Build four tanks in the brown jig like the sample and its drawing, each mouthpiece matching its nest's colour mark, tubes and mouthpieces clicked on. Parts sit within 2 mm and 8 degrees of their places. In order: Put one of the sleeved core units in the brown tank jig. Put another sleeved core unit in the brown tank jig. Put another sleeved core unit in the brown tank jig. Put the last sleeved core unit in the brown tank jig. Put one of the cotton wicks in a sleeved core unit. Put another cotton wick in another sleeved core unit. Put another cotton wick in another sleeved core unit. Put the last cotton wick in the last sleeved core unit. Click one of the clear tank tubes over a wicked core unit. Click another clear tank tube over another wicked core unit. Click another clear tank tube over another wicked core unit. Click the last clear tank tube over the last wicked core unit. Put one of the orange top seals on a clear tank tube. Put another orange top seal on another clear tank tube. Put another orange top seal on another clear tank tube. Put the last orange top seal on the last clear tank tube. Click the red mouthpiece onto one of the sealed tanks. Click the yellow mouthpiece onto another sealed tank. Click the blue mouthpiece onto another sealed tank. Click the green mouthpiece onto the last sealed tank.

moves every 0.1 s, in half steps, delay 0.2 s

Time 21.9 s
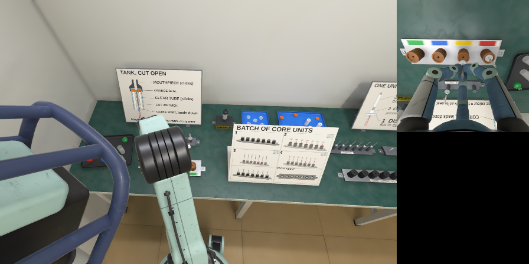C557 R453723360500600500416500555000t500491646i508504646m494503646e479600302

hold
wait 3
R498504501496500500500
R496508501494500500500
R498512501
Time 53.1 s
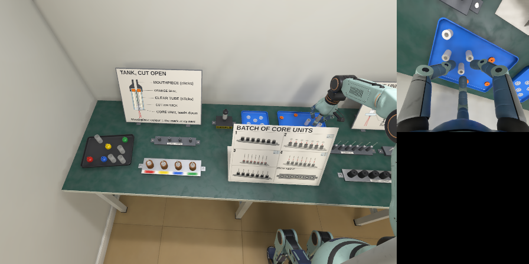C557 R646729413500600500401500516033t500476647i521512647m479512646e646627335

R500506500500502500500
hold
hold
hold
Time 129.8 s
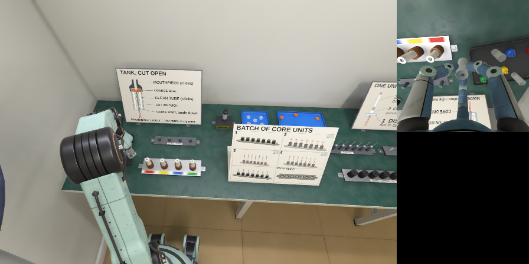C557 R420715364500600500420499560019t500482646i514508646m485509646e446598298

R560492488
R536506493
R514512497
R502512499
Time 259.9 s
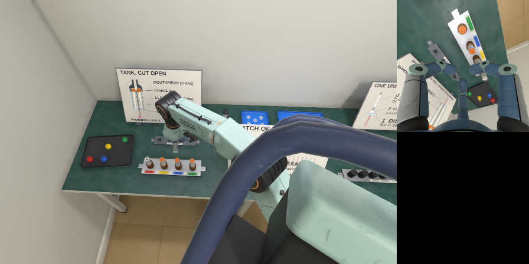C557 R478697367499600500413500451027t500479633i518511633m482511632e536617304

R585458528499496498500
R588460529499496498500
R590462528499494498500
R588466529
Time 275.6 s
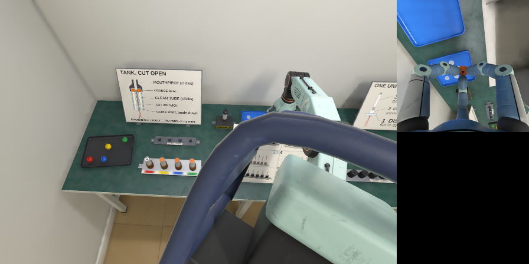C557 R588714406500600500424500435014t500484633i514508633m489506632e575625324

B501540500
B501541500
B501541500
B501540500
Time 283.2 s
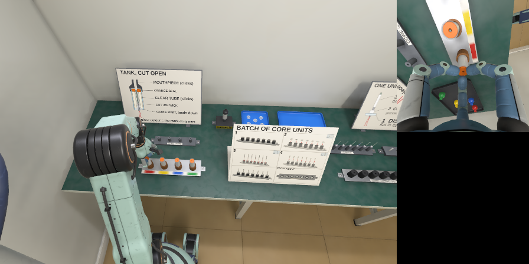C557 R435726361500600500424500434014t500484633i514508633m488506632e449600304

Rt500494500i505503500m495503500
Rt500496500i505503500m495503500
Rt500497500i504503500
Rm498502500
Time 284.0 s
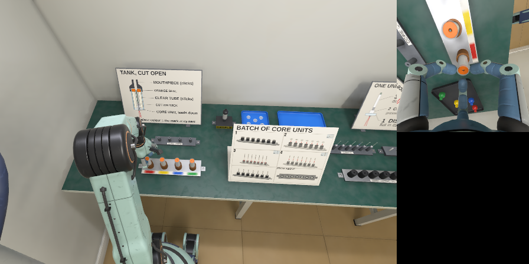C557 R435725361500600500424500434027t500478633i520511633m482510632e449599303

R500464500
R500478500t500501500
hold
hold
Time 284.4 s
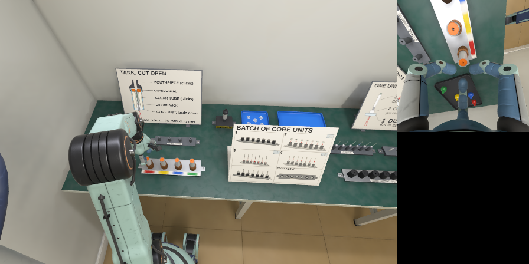C557 R435717361500600500424500434026t500479633i518510633m482510632e450596298

hold
Rt500497502i502501502m498501502
Rt500485511i513508511m487508511
Rt500466516i532519516m467519516
Rt500451511i544526511m455526511
Rt500460503i538522502m461522502
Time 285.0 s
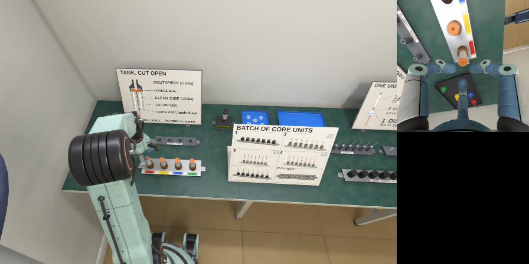C557 R435717361500600500424500434045t500469641i526515640m474515640e450596298

Rt500473498
Rt500488498m491505498
hold
hold
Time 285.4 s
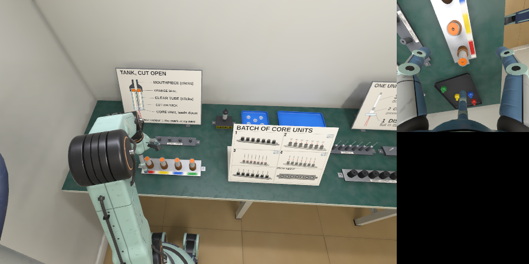C557 R435717361500600500424500434142t500420648i569540647m431540647e450596298

R482500503500508500500t500512500i489494500m511494500
R462500506500518500500
R451500506499522498500t500510499i490494499m509495499
R447500507500524500500t500506499i491494499m509495499
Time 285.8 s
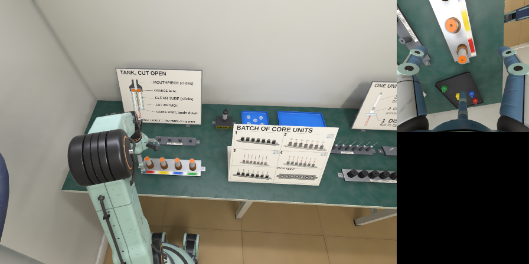C557 R431717362500600500420500440127t500428647i561536647m438536647e449597299

R447502507500524500500t500506500i490494500m510494500
R447502507500524500500t500506500i489493500m511494500
R445502506500524500500t500506500i489494500m511494500
R445502508501524502500t500508500i489494500m511494500
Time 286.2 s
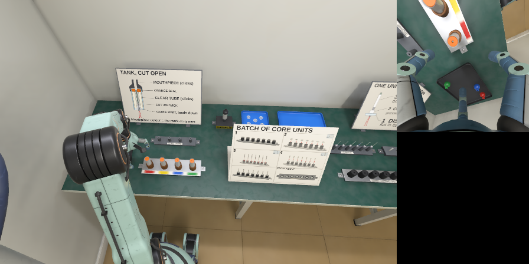C557 R419718363500600500411500455104t500436647i550529646m449529647e444599302

R447504507501524502500t500508500i489494500m511494500
R447504507500524500500t500509500i490494500m510494500
R446504505500524500500t500509500i490494500m510494500
R446504505500524500500t500509500i490494500m510494500
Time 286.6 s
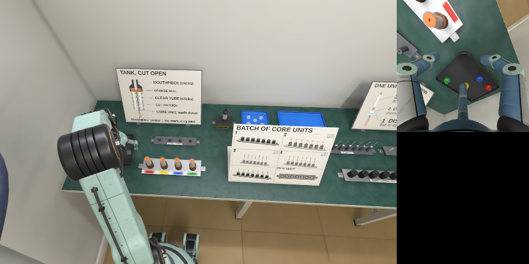C557 R407718365500600500404500473077t500446647i537521646m462522647e439602305

R447504507501524502500t500511500i490494500m510494500
R447504507501524502500t500512500i490494500m510494500
R447506507500524500500t500512500i491495500m510494500
R447506507500524500500t500512500i496498500m504497500
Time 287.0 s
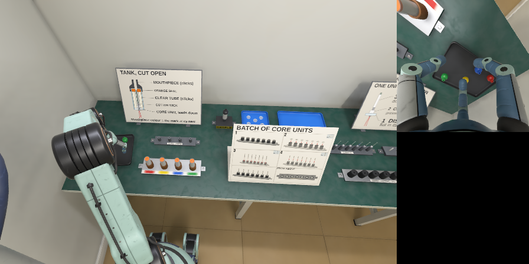C557 R395719366500600500400500491050t500460647i525514646m474515647e433605307

R447508507501524502500t500512500i497498500m504498500
R447508507503524501500t500504500
R447508507500524500500t500503499i493496498m508496498
R446510505500524500500t500505500i499500500m501499500
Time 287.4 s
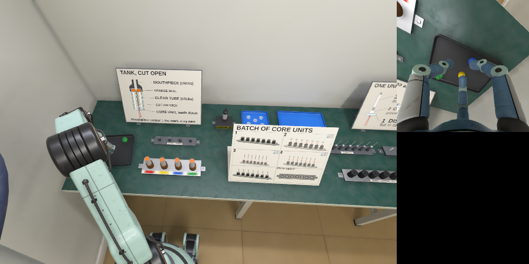C557 R383721367500600500400500510032t500473647i520511647m480512647e427609310

R447512507501524502500t500504499i498499499m502498499
R449512507501524502500t500503500i503501501m497501501
R449514507500524500500i502501501
R449518507502524499500
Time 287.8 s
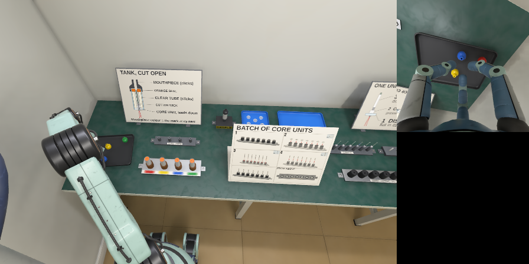C557 R372723369500600500404500528026t500477646i517510646m483510646e420615313

R452522508502524499500t500501500
R455526506501524502500
R463534503501524502500
R473538502501522502500
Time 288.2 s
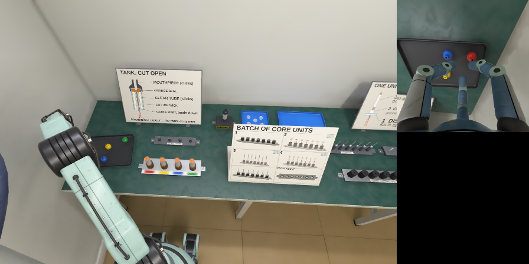C557 R361728370500600500411500545028t500478646i519511647m481511647e413622315

R485530501501512502500
R496520501500504500500
R500512500
R500506500
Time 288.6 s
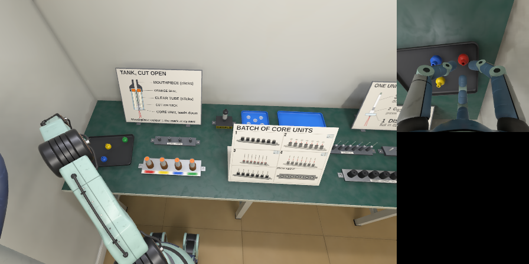C557 R357734370500600500416500554027t500478646i519511647m481511647e409627317

hold
hold
hold
R498504501
R497508499
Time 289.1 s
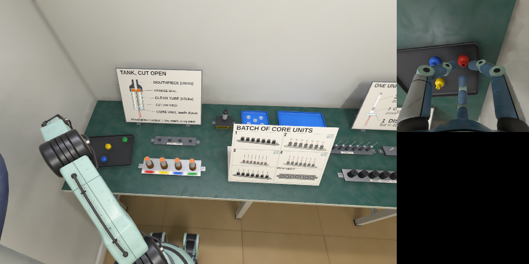C557 R357735370500600500416500554027t500478646i519511647m481511647e409628317

R499510498
R500512500
R500518500
R500520500
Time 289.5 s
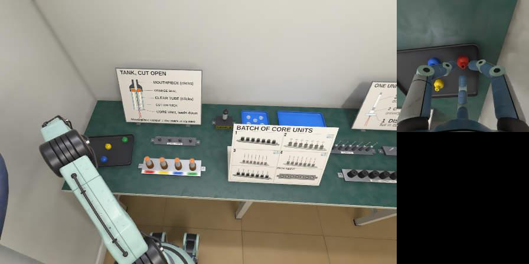C557 R357737370500600500416500554027t500478646i519511647m481511647e409629318

R500516500
R500510500
R500506500
R500504500
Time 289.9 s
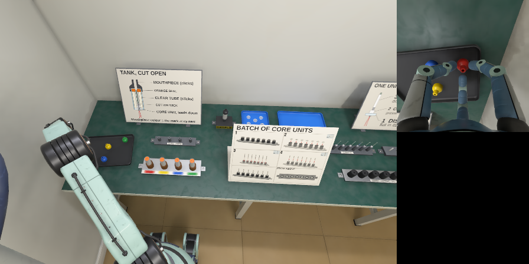C557 R357741370500600500416500554027t500478646i519511647m481511647e408630319

hold
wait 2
Rt500504500i495497500m505498500
hold
Rt500504501i495497500m505497500
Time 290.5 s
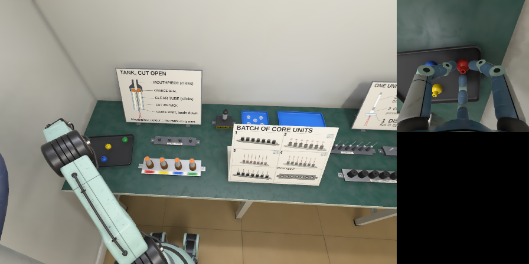C557 R357741370500600500416500554027t500478646i519511647m481511647e408631319

Rt500504501i495497500m505497500
Rt500505500i495497500m505497500
Rt500506500i495497500m505497500
Rt500506500i495497500m505497500
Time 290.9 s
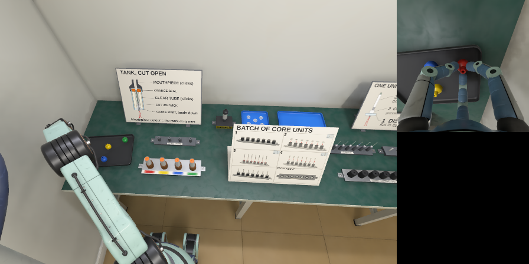C557 R357741370500600500416500554014t500484647i512507647m487508647e408631319

R500502500t500503498i496498497m504498497
Rt500506496i491495494m508495494
hold
R500492500i492495495
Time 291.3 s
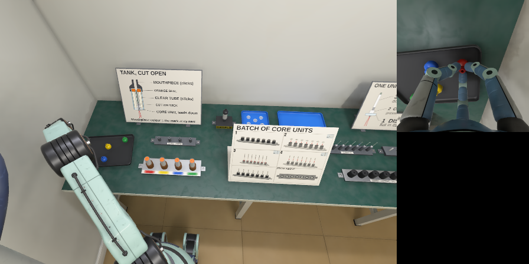C557 R357741370500600500416500554010t500487647i511506648m489507648e408631319

R502476499m508496496
R513456499
R533440496
R558434491
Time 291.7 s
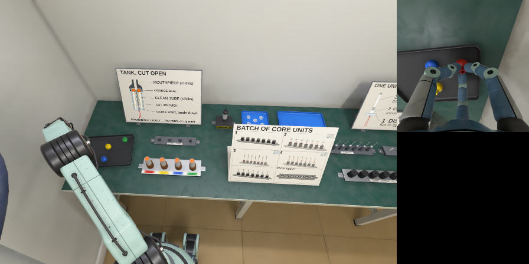C557 R357738370500600500416500554009t500487646i510506646m489506646e410627317

R577438490
R590446489
R596456489
R598462488
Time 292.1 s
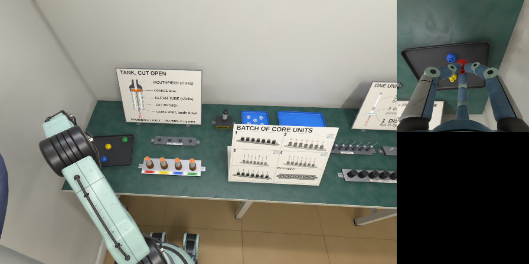C557 R371724369500600501416499554008t500487646i510506646m489506646e421614312

R600464488
R602470487
R602474487
R603478489
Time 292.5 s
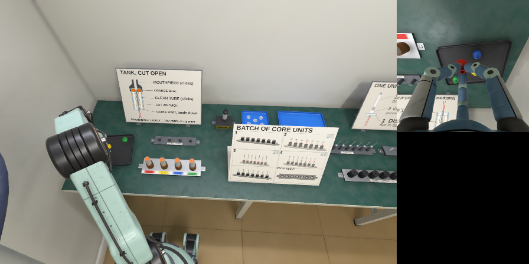C557 R393716366499600501416499554008t500487646i510506646m489506647e435603305

R605482488
R606488487i494496496m508496496
R606492487
R592504489
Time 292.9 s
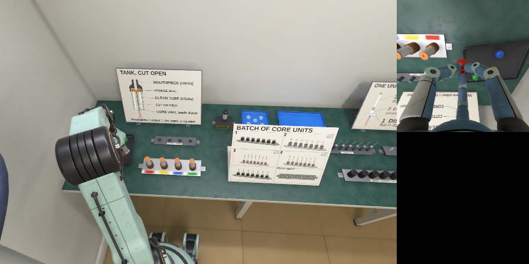C557 R416711363500600501416499554009t500487646i510506646m489506647e446597298

R574518491
R547524495
R521522499
R504518500500500500500
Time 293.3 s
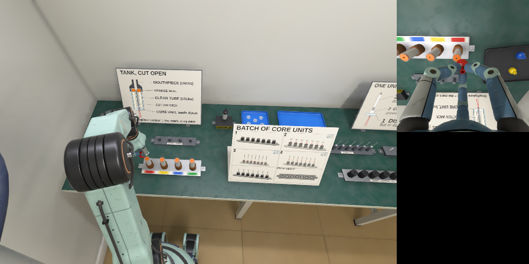C557 R434713361500600500416500554009t500487646i510506646m489506646e451595296

R500512500
hold
hold
hold
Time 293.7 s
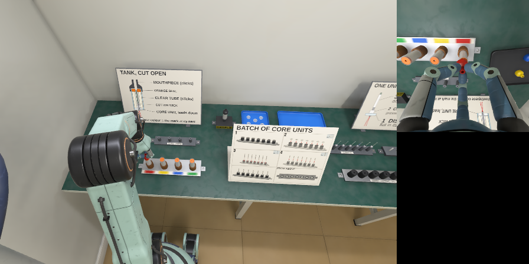C557 R436716361500600500416500554009t500487646i510506646m489506646e451596298

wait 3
R499504498504500505500
R499510496511500511500
R499512498
R499510498
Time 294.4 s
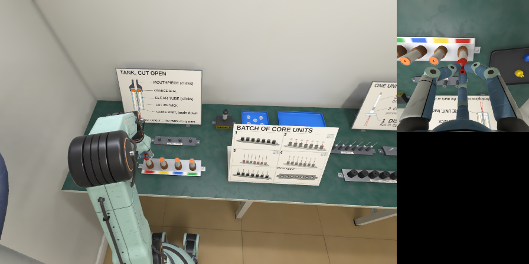C557 R435717361497600503416496554009t500487646i510506646m489506646e451595296

R498512501i494495497m507495496
R498512501
R500510500
R499508498
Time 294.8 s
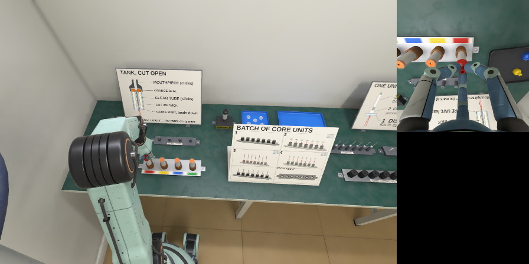C557 R435720361495600505416493554009t500487646i510506646m489506646e451596298

R500506500
hold
hold
R500508500i495496497
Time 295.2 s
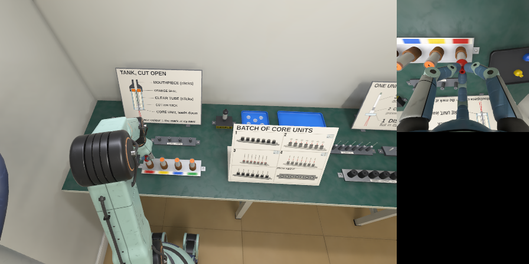C557 R435721361495600505416493554008t500487647i510506646m489505646e451596298

hold
R499510498i493496496m508496496
R500512500
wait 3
R499514498
hold
hold
R500508500
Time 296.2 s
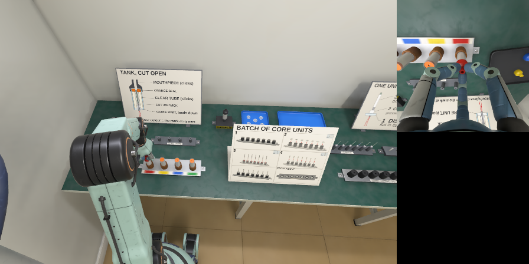C557 R435721361495600505416493554009t500487646i510506646m489506646e451596298

R500504500
R500498500
R500494500
R500492500
R500492500t500506497i491495495m509495495
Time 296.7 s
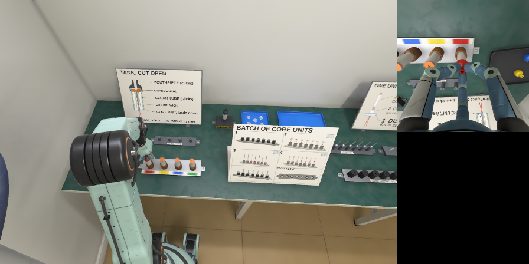C557 R435720361495600505416493554009t500487646i510506646m489506646e451596298

Rt500507497i490494495m511494495
Rt500508496i489494494m512494494
Rt500509496i488493494m513493493
hold
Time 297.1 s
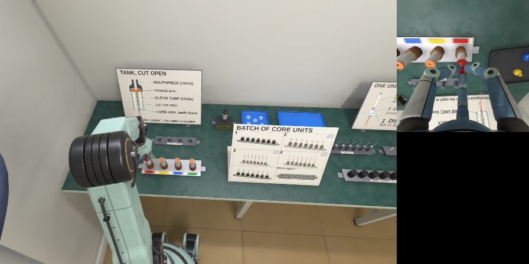C557 R435719361495600505416493554008t500487646i510506646m489505647e451596297

hold
hold
R500504500
R500508500
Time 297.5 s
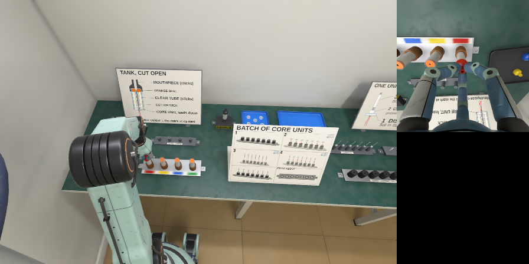C557 R435719361495600505416493554008t500487646i509505647m489505647e451596297

R500508500
R500506500i488493492m513493492
hold
hold
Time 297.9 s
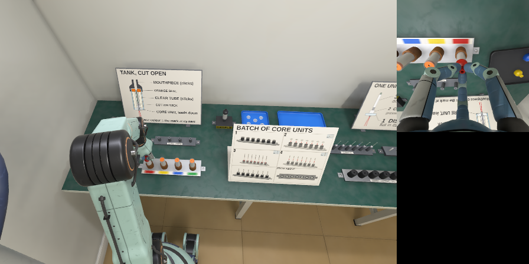C557 R435721361495600505416493554008t500487646i509505647m489505647e451596298

hold
Rt500505498i494496497m507497497
Rt500501500i500500501m500500501
Rt500498500i502501500m498501500
Rt500496500i504502500m496502500
Rt500491499i509505499m492505499
Rt500490500
Rt500494500m496503500
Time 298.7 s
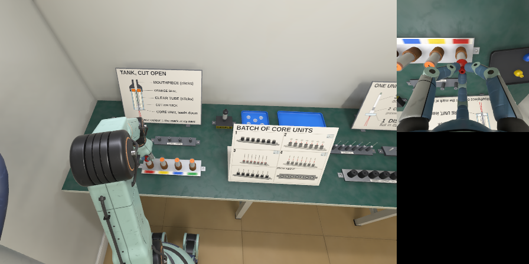C557 R435721361495600505416493554014t500484647i512507647m486507647e451596298

Rt500499500
R500488500t500502500m500501500
R500470500
R482460509
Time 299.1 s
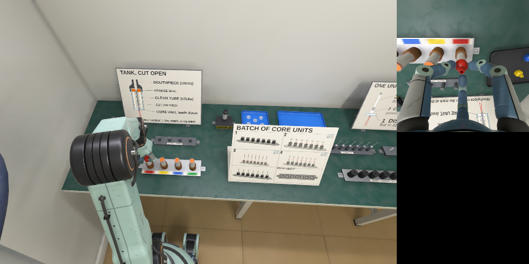C557 R435721361495600505416493554029t500477646i519511646m481510647e451596298

R451464523
R426478537497500499500
R414496543497500497500
R412508544
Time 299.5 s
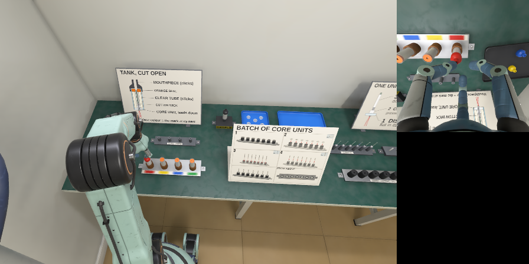C557 R428713364495600505416493554028t500478646i519511646m481511646e448596298

R412514544499500498500
R409518543
R409524543498500501500
R412528544497500499500
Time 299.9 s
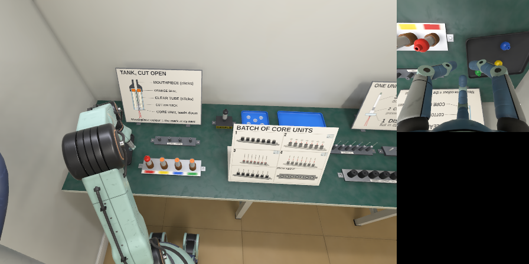C557 R409715373498600503416497554028t500478646i519511646m481511646e439604308

R414534543
R417540540500500500500
R421546539500500500500
R437550530
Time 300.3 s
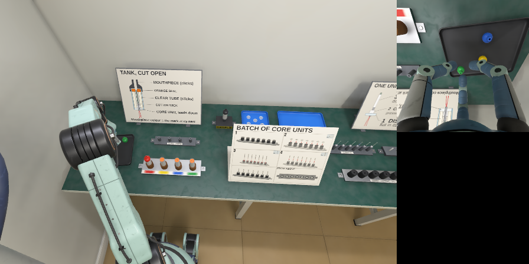C557 R389721383499600501416499555028t500478646i519511646m481511646e427617319

R458552520500500500500
R478540510
R493528505
R501516502
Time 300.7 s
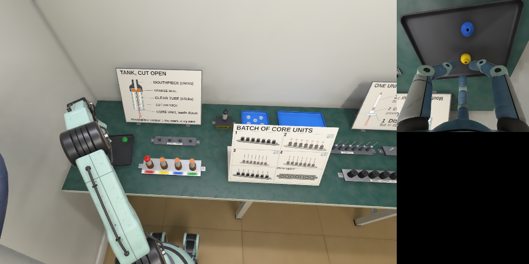C557 R377732388500600499416500555028t500478646i519511646m481511646e419629325

R502508499
R500504500
hold
hold
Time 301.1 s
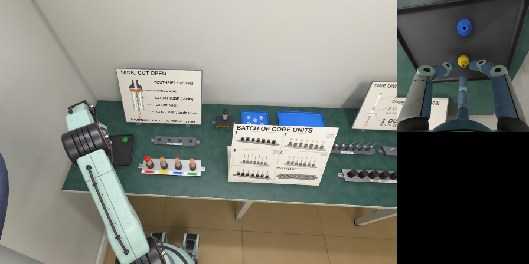C557 R377735389500600500416500555028t500478646i519511646m481511646e419630325

hold
R500504500
R499508503
R499510503
R500512500
